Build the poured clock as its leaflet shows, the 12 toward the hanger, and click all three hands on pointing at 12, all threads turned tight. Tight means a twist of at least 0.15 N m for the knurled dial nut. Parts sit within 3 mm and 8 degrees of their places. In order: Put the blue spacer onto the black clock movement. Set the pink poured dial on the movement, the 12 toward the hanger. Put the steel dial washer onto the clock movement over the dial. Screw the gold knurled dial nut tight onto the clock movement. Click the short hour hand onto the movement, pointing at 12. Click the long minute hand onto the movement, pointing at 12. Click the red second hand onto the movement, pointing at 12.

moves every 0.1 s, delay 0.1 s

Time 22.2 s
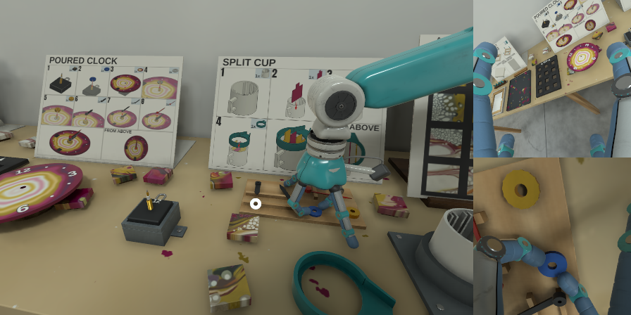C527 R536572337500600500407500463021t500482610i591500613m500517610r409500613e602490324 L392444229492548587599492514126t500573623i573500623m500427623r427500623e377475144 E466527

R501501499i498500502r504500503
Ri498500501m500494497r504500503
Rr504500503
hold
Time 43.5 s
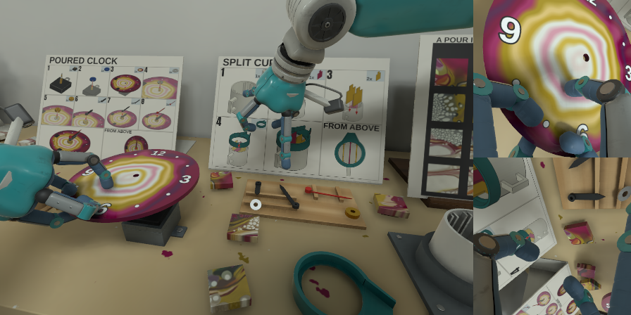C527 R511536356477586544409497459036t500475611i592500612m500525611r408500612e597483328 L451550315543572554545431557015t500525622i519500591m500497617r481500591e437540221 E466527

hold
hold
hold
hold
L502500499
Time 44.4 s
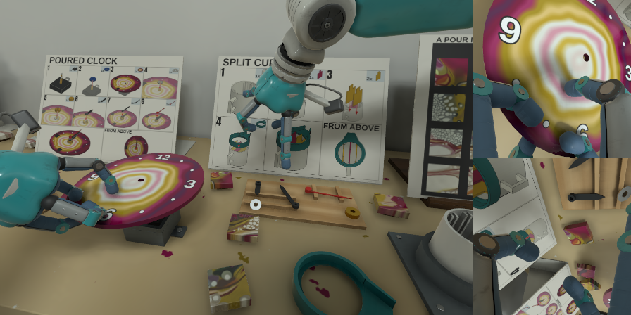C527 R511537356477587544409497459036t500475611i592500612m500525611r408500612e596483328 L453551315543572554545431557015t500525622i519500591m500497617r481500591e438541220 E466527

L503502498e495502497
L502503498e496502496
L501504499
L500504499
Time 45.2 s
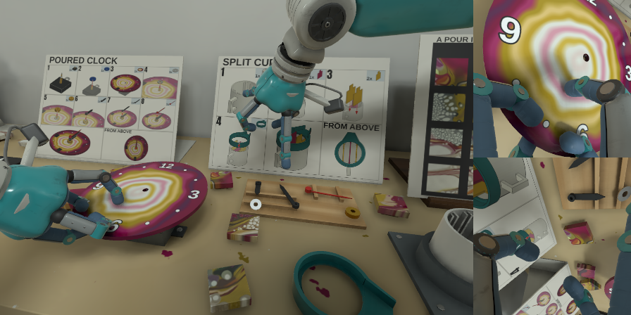C527 R511536356477587544409497459036t500475611i592500612m500525611r408500612e597483328 L454556314543573554545431557015t500525622i519500591m500497617r481500591e437542218 E466527

L500503500
L501503499
L501503499
L500502499
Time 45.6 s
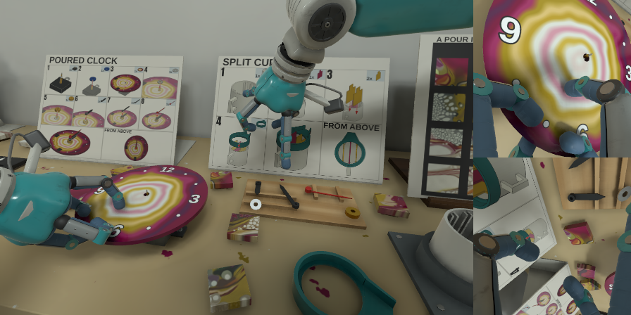C527 R511536356477587544409497459036t500475611i592500612m500525611r408500612e597483328 L454558314543573554545431557015t500525622i519500591m500497617r481500591e437542218 E466527

L500502499
L500503499
L501504499
L500498499t500497498
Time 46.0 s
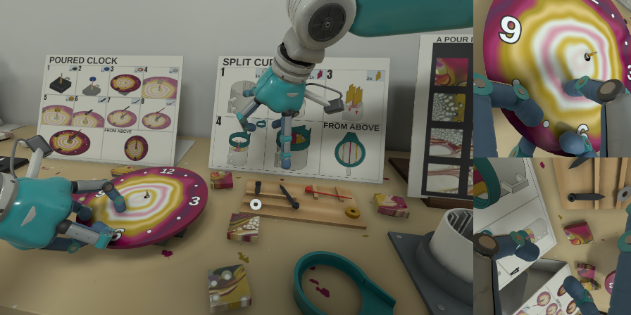C527 R511536356477587544409497459036t500475611i592500612m500525611r408500612e597483328 L454559314543572554545431557016t500526622i519500591m500497617r481500591e437543217 E466527

Lt500494495
hold
Lt500495495
Lt500494494
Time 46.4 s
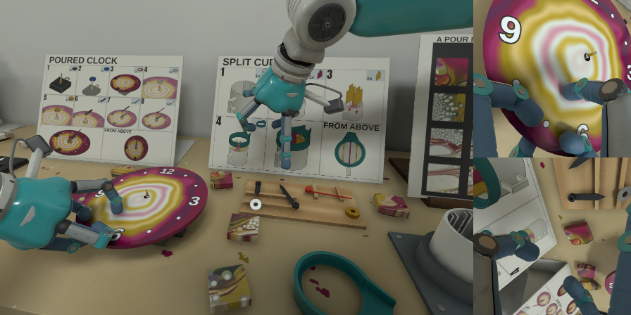C527 R511536356477587544409497459036t500475611i592500612m500525611r408500612e596483328 L454559314543572554545431557012t500522617i519500591m500497617r481500591e437543217 E466527

Lt500494494
hold
L501497500
L501497501499499501500
L501498501t500504505
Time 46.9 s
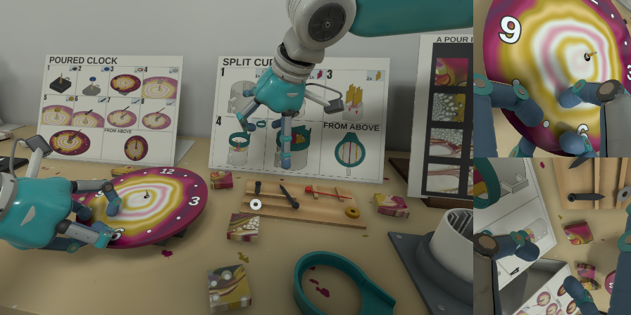C527 R511536356477587544409497459036t500475611i592500612m500525611r408500612e596483328 L454559314543573554545431557007t500517612i519500591m500497617r481500591e437542217 E466527

L501499500t500505505
L501500500t500507504
L501501500t500505501
L500502499t500502501
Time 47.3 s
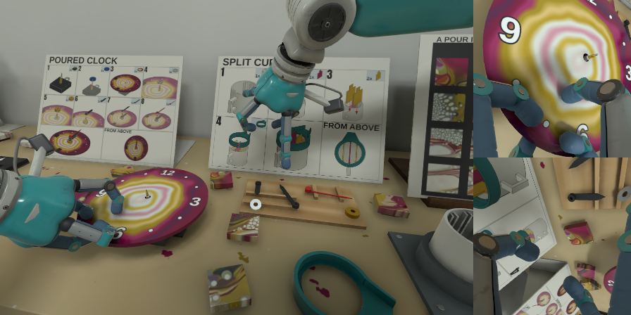C527 R511536356477587544409497459036t500475611i592500612m500525611r408500612e597483328 L454559315542574553545432558011t500521616i519500591m500497617r481500591e438542218 E466527

L500503499t500499502
L500504499
L501503499
L501503499
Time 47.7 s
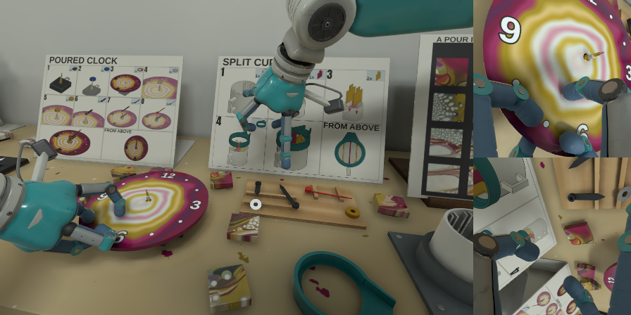C527 R511536356477587544409497459036t500475611i592500612m500525611r408500612e597483328 L454561315542574553545432558013t500523618i519500591m500497617r481500591e438542217 E466527

L500502499
L500501499
L500501500
Lt500502503
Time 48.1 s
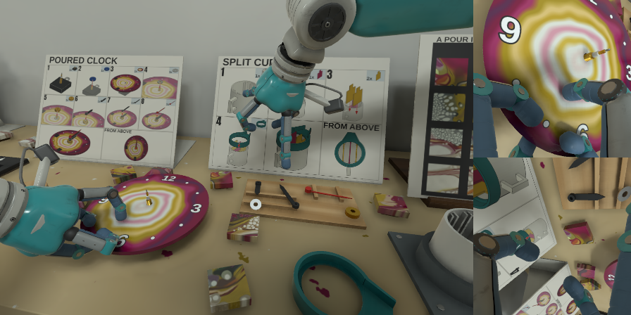C527 R511536356477587544409497459036t500475611i592500612m500525611r408500612e597483328 L454563315542574553545432558012t500522618i519500591m500497617r481500591e438543217 E466527

L500498499t500501502
Lt500500501
Lt500497499
Lt500495496
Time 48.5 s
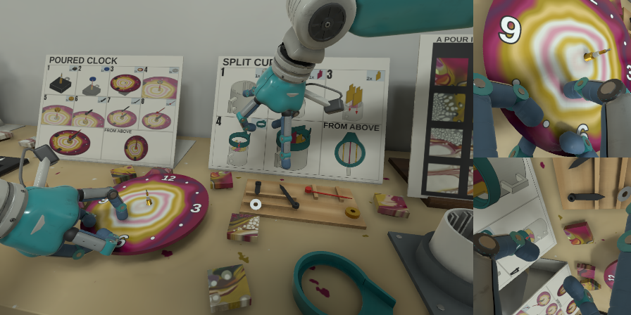C527 R511536356477587544409497459036t500475611i592500612m500525611r408500612e596483328 L454563315542573553545432558013t500523619i519500591m500497617r481500591e438543217 E466527

Lt500493494
hold
Lt500498498m500495502
Lt500496495m500491500
Lt500498496m500491500
Lt500498497m500491499
Lt500502503m500487502
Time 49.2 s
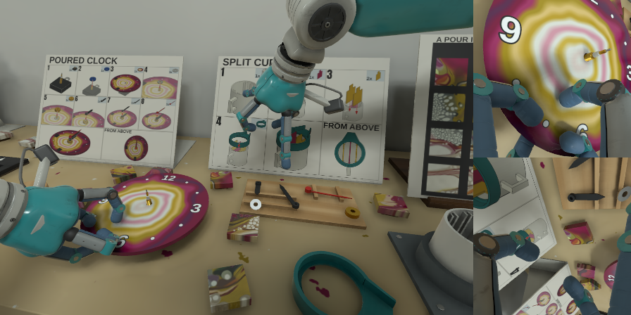C527 R511536356477587544409497459036t500475611i592500612m500525611r408500612e596483328 L454563315542573553545432558015t500518612i519500591m500490617r481500591e438543217 E466527

Lt500502504m500490503
Lt500503504m500494503
Lt500502503
Lt500502503
hold
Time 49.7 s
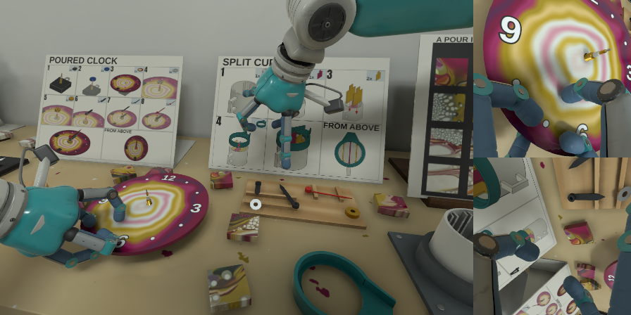C527 R511536356477587544409497459036t500475611i592500612m500525611r408500612e596483328 L454563315542573553545432558029t500522618i519500591m500479620r481500591e438543217 E466527

hold
Lt500499498
Lt500497496
L501500500t500499498
Lt500501502
Lt500499500
Lt500497496
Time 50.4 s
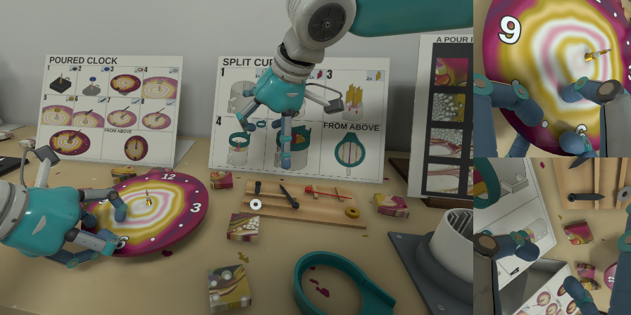C527 R511536356477587544409497459036t500475611i592500612m500525611r408500612e596483328 L454563315542573553545432558029t500521617i519500591m500479620r481500591e438543217 E466527

Lt500500496
Lt500503497
Lt500501496
Ri503500497r498500498 Lt500500501
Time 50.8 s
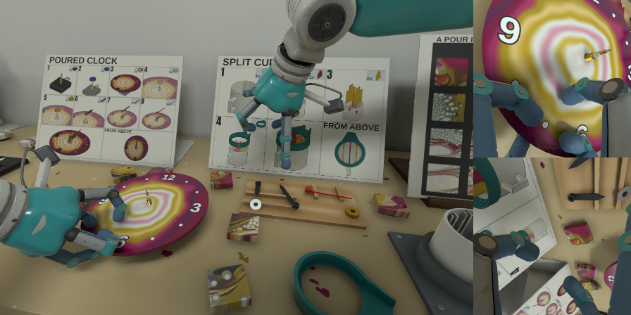C527 R511536356477587544409497459036t500475611i592500612m500525611r408500612e596483328 L454563315542573553545432558029t500521613i519500591m500479620r481500591e438543217 E466527

Rt500498502i502500498m500502502r499500499 Lt500499504
Rt500487509i496500502m500513510r504500503 Lt500500505
Rt500474513i489500507m500531514r512500507 Lt500501504
Rt500463510i484500509m500542510r516500509 Lt500501503
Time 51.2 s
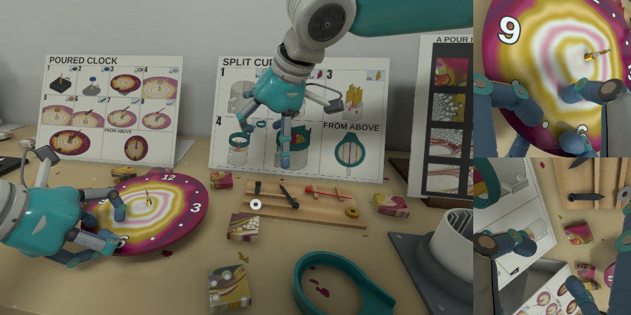C527 R511536356477587544409497459050t500468617i588500615m500532617r411500615e596483328 L454563315542573553545432558028t500521616i519500591m500479620r481500591e438543217 E466527

Rt500465503i487500506m500531503r513500506 Lt500500501
Rt500477499i493500502m500521498r507500502 Lt500499499
Ri499500499r501500499 Lt500498497
Ri502500498m500505499r498500498 Lt500497496
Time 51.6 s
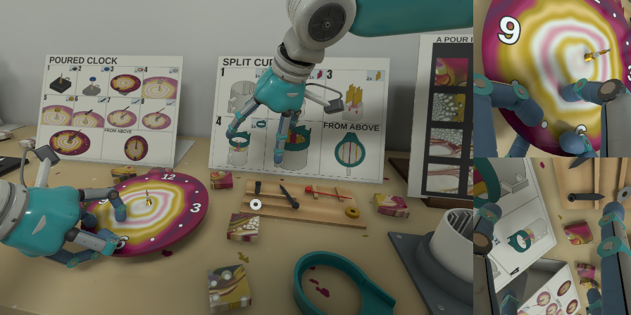C527 R511536356477587544409497459126t500429624i570500626m500570624r430500626e596483328 L454563315542573553545432558028t500521617i519500591m500479620r481500591e438543217 E466527

Ri503500497m500500499r498500497 L500499499t500497495
R499503496497509505500t500510500i495500497m500490500r505500497 L499498498t500498496
R496510491492524512500t500512500i491500497m500488500r509500497 L498495496t500499496
R495514488490532516500t500511500m500489500 L493494490t500501501
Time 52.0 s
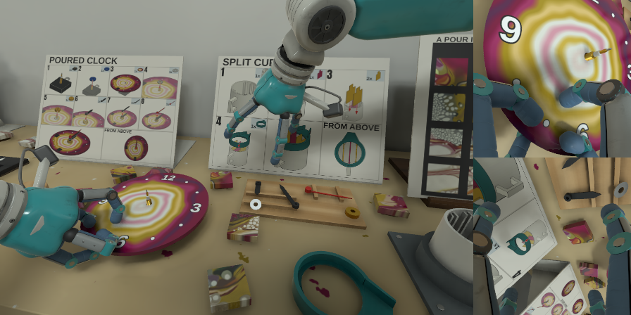C527 R511538355476587544405490469120t500433624i566500625m500567624r435500625e596484328 L454563314542573553545432558025t500518612i519500591m500479620r481500591e438543217 E466527

R495514488489535517500t500508500i492500499m500489500r508500499 L486496482t500502504
R494514487489536517500t500506500i489500500m500489500r511500500 L481495475t500502505m500501502
R494515487489535517500t500505500i488500500m500489500r512500500 L478492472t500502504
R495515488489535517500t500506500i489500500m500489500r511500500 L476482475502505508500t500502503m500501502
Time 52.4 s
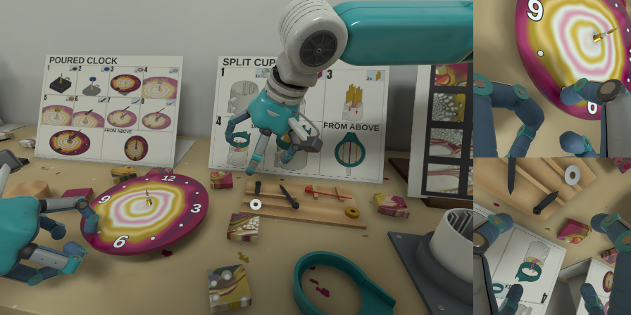C527 R508545350476588541410465524095t500444624i554500623m500553623r446500623e594494327 L447561306542573554545432558027t500520615i519500591m500479622r481500591e436545211 E466527

R495515488488536516500t500507500i489500500m500489500r511500500 L472469480505513520500t500502503
R495516489489531514500t500507500i488500500m500489500r512500500 L466465482507521531500
R496517492492523511500t500508500i488500500m500488500r512500500 L459471481507526538500t500501502
R498512495496514506500t500508500i488500500m500488500r512500500 L457477480505529541500t500501501e444477492
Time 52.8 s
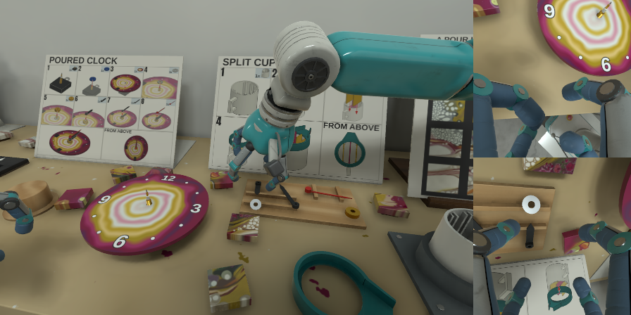C527 R506552345475589537442455568075t500452624i541500623m500541623r459500623e593506323 L433549297527581552578450538029t500522619i519500591m500480623r481500591e423544207 E466527

Rt500508500i488500500m500487500r512500500 L457478480502530541500t500501501e444472490
Rt500511500i487500500m500487500r513500500 L457479481499530540500t500502501
R501499499500500500500t500512500i494500500m500494500r506500500 L460480482496529538500t500502502
Rt500513499i494500499m500495499r506500499 L467483484495525532500
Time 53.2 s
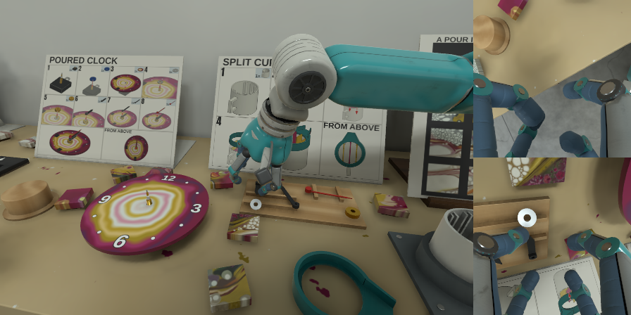C527 R506555344475589537449455574050t500463624i527500624m500526624r473500624e592510321 L413541288496588548600507495030t500524620i519500591m500480623r481500591e399532203 E466527

Rt500506499m500497499 L474486487495520524500t500501501
Rt500504498i490500497m500491497r510500497 L484491493497512514500t500501501
Rt500504500i498500500m500499500r502500500 L494496497499505506500
hold
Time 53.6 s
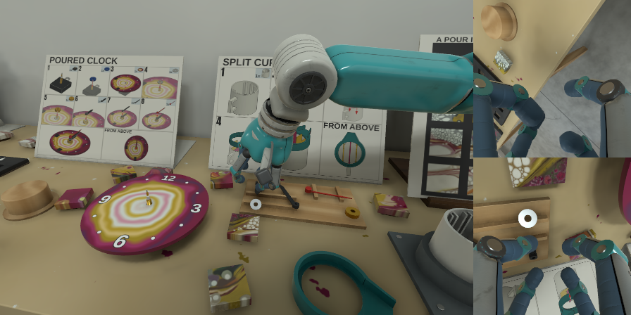C527 R506555344475589537449455574034t500472622i521500622m500521622r479500622e592510321 L402536284481587546588536469032t500526622i519500591m500480623r481500591e388522200 E466527

hold
Rt500501500i499500500m500498500r501500500 L501499500
R500500499i501500500m500501500r499500500
R500502499t500502500
R500504499
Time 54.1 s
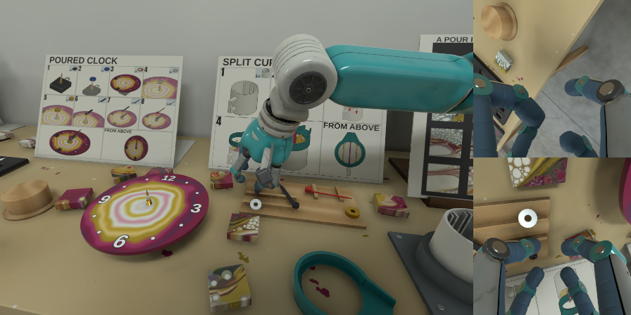C527 R506555344475589537449455574032t500476623i521500623m500521623r479500623e592510321 L402536284480586546588536469032t500526622i519500591m500480623r481500591e387522199 E466527

R499505499
R499504499
R500504499
R500504499
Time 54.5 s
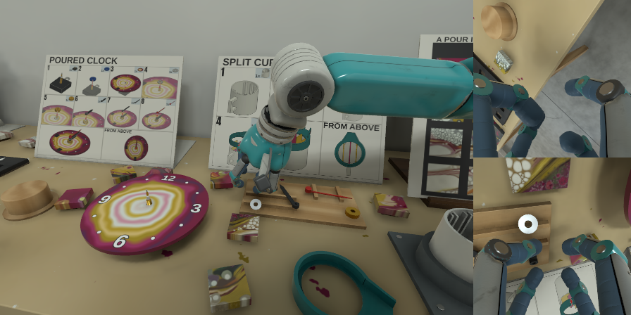C527 R505557344475589537449455574032t500477623i522500623m500523623r478500623e592511321 L402537284481586546588536469032t500526622i519500591m500480623r481500591e388522199 E466527

R500504499
R500504499
R500504499
R500504499
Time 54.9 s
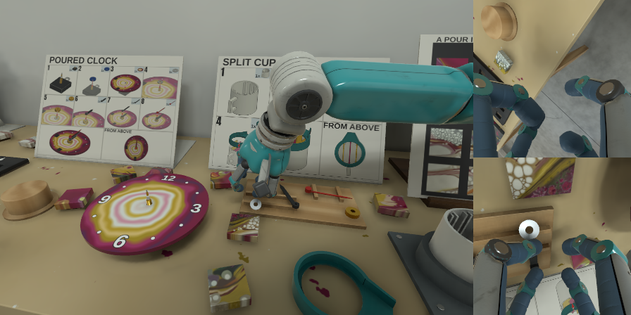C527 R505560344475589537449455574032t500477623i523500623m500523623r478500623e592512320 L402537284481586546588536469032t500526622i519500591m500480623r481500591e388522199 E466527

R500504499
R499504499
R499504499
R500504499
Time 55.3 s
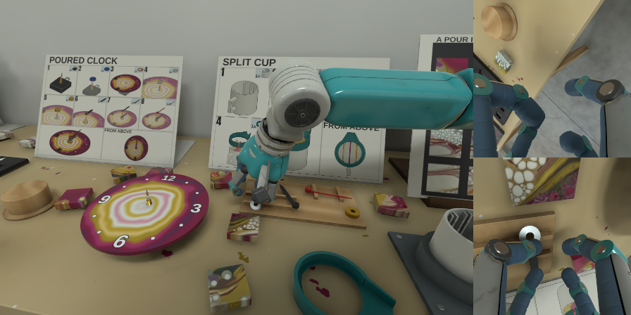C527 R505562344475589537449455574032t500477623i523500623m500523623r478500623e591514319 L402537284481586546588536469032t500526622i519500591m500480623r481500591e387522199 E466527

R501503499
R501502500
hold
R500499501
